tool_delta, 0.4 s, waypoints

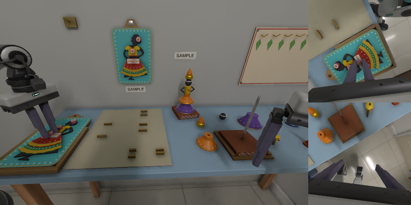R 294 241 153, 0 100 0, 81 0 -59, 128. L -385 289 353, 0 100 2, -31 1 -95, 21. Base. Head 36 26. Camera 335, 0 44 90, 100 0 0

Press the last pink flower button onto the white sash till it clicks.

R500498500500500500500 L500500516499500500479 B500500500
